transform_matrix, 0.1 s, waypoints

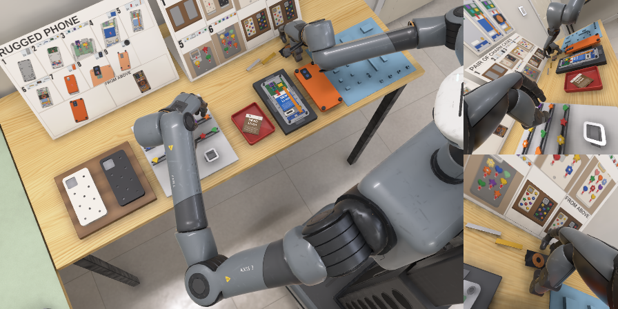R 616 -184 17, 2 0 -100, 95 -31 2, 27, tips 17 16 108, 27 76 109, 6 44 75, -13 40 67. L 560 211 104, 4 -18 -98, -49 86 -17, 21, tips 17 -28 123, 25 -66 125, 6 -65 125, -14 -66 121. Base. Camera 62 438 1147, 32 -21 -93, -61 -79 -3
right matrix: 0.308 0.951 0.017 0.616 0.951 -0.308 -0.002 -0.184 0.003 0.017 -1.000 0.017; gripper: 0.027; thumb: 0.017 0.016 0.108; index: 0.027 0.076 0.109; middle: 0.006 0.044 0.075; ring: -0.013 0.040 0.067
left matrix: -0.874 -0.485 0.035 0.560 -0.483 0.857 -0.179 0.211 0.057 -0.173 -0.983 0.104; gripper: 0.021; thumb: 0.017 -0.028 0.123; index: 0.025 -0.066 0.125; middle: 0.006 -0.065 0.125; ring: -0.014 -0.066 0.121
base: 0.000 0.000 0.000

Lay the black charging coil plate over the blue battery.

right matrix: 0.266 0.964 0.017 0.617 0.964 -0.266 -0.001 -0.186 0.003 0.017 -1.000 0.014; gripper: 0.028; thumb: 0.017 0.016 0.107; ring: -0.013 0.041 0.067
left matrix: -0.869 -0.493 0.039 0.560 -0.491 0.853 -0.179 0.211 0.055 -0.174 -0.983 0.104; thumb: 0.017 -0.029 0.123; ring: -0.015 -0.066 0.121
base: 0.000 0.000 0.001
